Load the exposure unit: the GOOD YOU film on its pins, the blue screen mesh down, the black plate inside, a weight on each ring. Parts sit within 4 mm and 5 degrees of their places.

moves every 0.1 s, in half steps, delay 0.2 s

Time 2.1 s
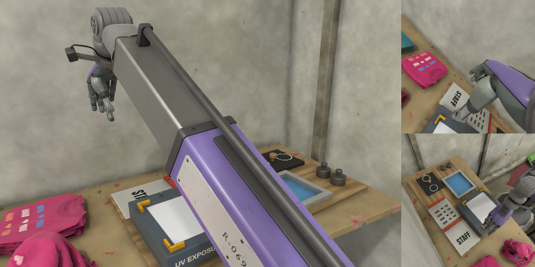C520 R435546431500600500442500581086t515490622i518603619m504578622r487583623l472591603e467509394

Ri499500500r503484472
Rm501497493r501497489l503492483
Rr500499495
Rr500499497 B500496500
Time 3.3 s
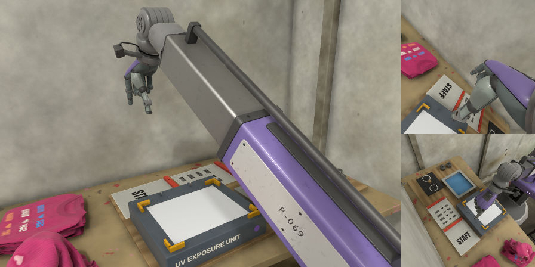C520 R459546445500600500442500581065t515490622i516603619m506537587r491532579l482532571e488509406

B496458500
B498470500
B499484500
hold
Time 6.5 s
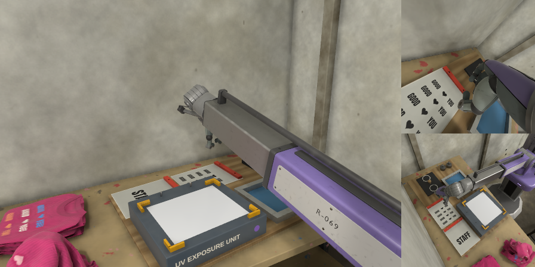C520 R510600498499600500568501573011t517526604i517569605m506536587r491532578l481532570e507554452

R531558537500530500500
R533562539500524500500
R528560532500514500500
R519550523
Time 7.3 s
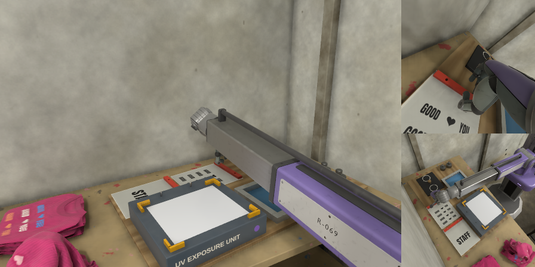C520 R520622510500600500586500551011t517526604i517569605m506536587r491532578l481532570e509574471

hold
hold
hold
R502496498
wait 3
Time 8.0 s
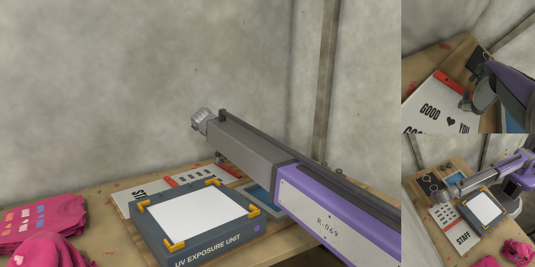C520 R520622510500600500586500551011t517526604i517569605m506536587r491532578l481532570e509574471

R500510498
R502526498
R502536498
R502536498
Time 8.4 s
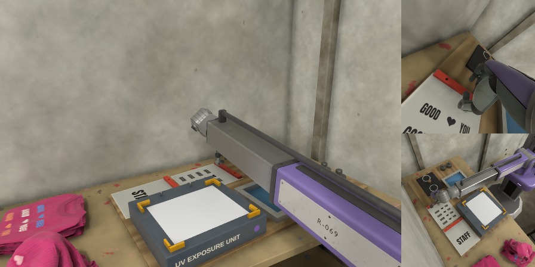C520 R520624510500600500586500551011t517526604i517569605m506536587r491532578l481532570e509575471

R502528498
R502520498
hold
R500502498
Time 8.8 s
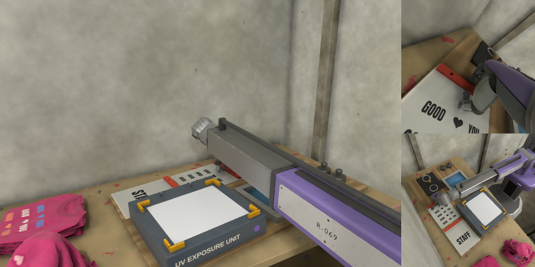C520 R520630510500600500586500551011t517526604i517569605m506536587r491532578l481532570e509581470

hold
Ri500501501
Rt500501500i500500501
Rt500505501i500496501
hold
Rt500504500i500496500
Ri500495500
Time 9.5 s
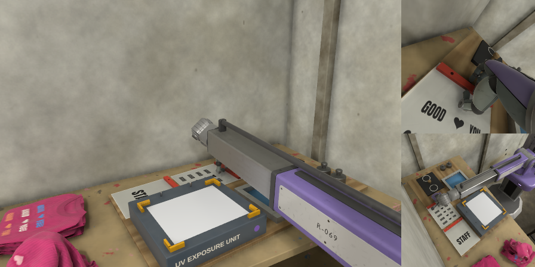C520 R520631510500600500586500551008t517529604i518568605m506536587r491532578l481532570e509582470

hold
Rt500501500
Rt500502500i500495499
Ri501495499
R498502498500498500500t501503500i501495499
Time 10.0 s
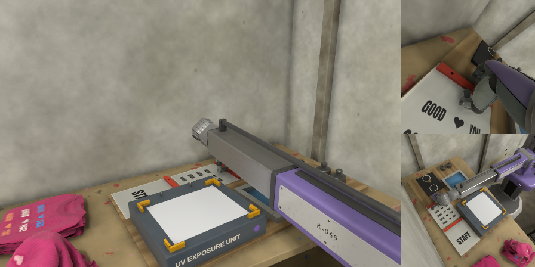C520 R520631510500600500586500551004t517532604i518566605m506536587r491532578l481532570e510582470

Rt500501500i500500501
Rt500500499i500498499m500500499l501500500
Rt501503498i501495498m500499496r500499496l501499497
Rt501505497i501492496m501498496l502499496
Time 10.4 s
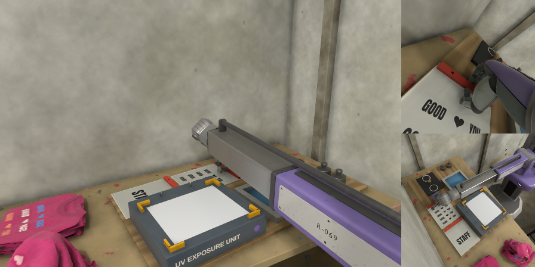C520 R520631510500600500586500551002t518533604i518564605m506536587r491532578l481532570e510582470

Ri501493497m501498496r500499496
R500492498t500506497i501493497m500498496r500499496l502500496
R500482498m500498496r500499496l502500496
R502464498t500507497i501493497m500499496r500499496
R502450498m500499496r500499496l501499496
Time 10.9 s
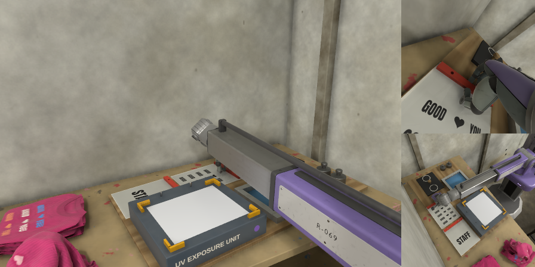C520 R520631510500600500586500551000t518533603i518562604m507534582r491531574l483531566e509582470

R501436496m500499496r500499496l500499496
R497426491m500499496r500499496
R496424485500498500500m500499496r500499496l500500498
R493428481500494500500m500500496r500500496l500501498
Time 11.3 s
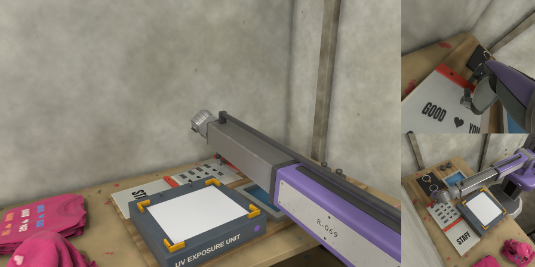C520 R520622510500600500586500552000t517533604i518562604m507532577r492529570l483530560e509574470

R485436476498484500500
R480446473498472500500t501507496m500500497r500500497
R476458470498464502500
R474470468498464502500
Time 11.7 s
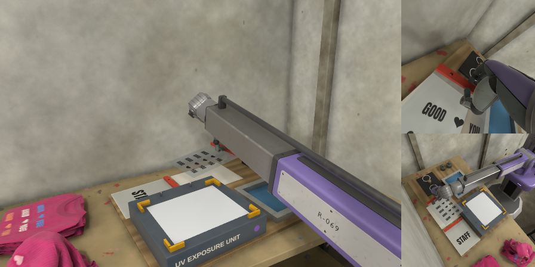C520 R518607506500600500583500556000t517534604i518562604m507532572r492529566l483531557e508561465

R473480466498464502500
R471488463498464502500
R469496461498462502500
R468498459498462500500
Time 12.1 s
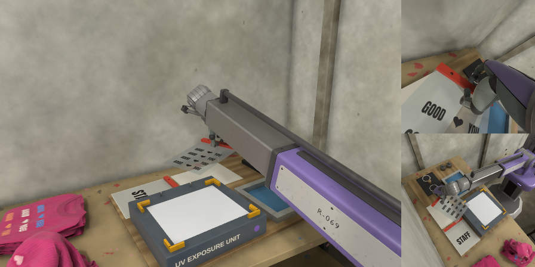C520 R512600499500600498565501576000t518534604i518562604m507532570r492528565l483531557e509555455

R470498457498464502500
R468500457498464502500
R468500457498464502500
R466500455498462502500
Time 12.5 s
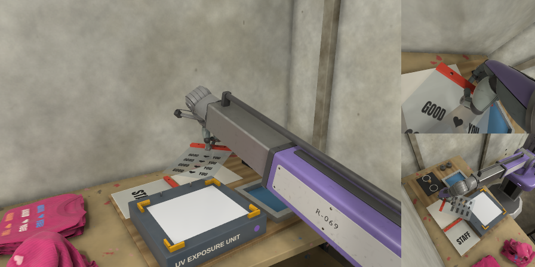C520 R505600491501600497541503591000t518534604i518562604m507532570r492528565l483531557e509554445

R467500453498464502500
R467500453498464502500
R467500451498464502500
R467500451498464502500
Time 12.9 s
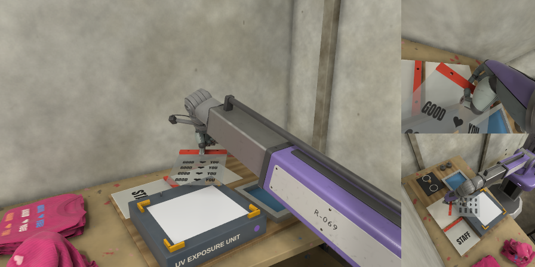C520 R498600483501600496518504598000t518534604i518562604m507532570r492528565l483531557e509555435

R467500449496464501500
R467500449496462501500
R467502447498462502500
R468504445498464502500
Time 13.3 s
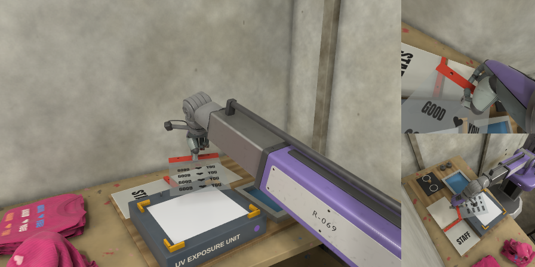C520 R489601471503600494488506599000t518534604i518562604m507532570r492528565l483531557e509555427

R466508442498466502500
R468512441496468501500
R476520446498478502500
R482526455498488502500
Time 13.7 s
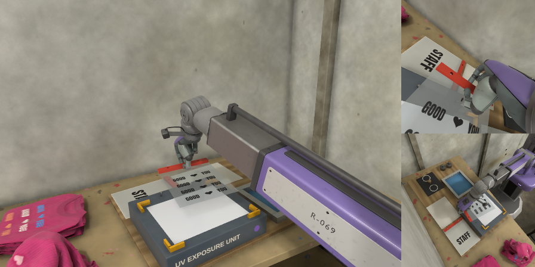C520 R481602459504600494461507592000t518534604i518562604m507532570r492528565l483531557e509556419

R488526470
R496520487
hold
R504502501
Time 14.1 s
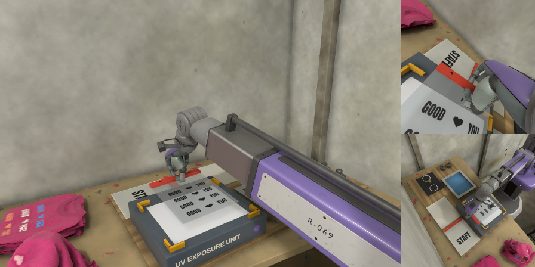C520 R477607450504600493451508587000t518534604i518562604m507532570r492528565l483531557e507561412

Ri501494498m500501500r500500498
hold
hold
R502506498
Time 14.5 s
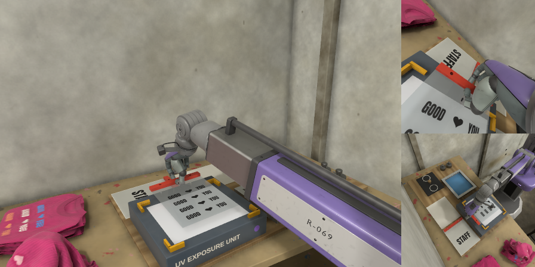C520 R476609449504600493451508587000t518534604i518562604m507532570r492528565l483531557e507562412

R502512498498500502500
R502516500
R502516500
R502516500
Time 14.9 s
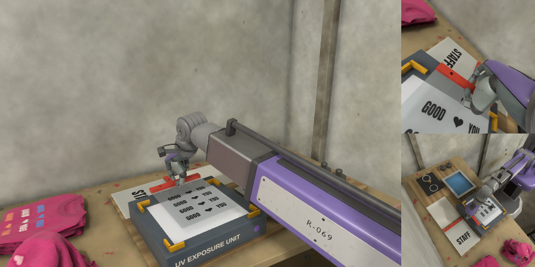C520 R476611449504600492451508587000t518534604i518562604m507533570r492528564l483531556e508563412

R502514500
R502514500
R502512498
R502506498
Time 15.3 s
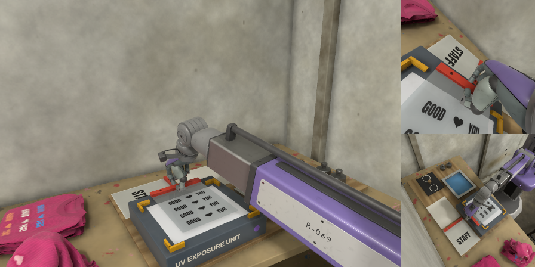C520 R476614449503600492451509587000t518534604i518562604m507533570r492528564l483531556e508567412

hold
hold
Rt500504498i500497499r500500499
R502498500t500500499i500501500r500500499
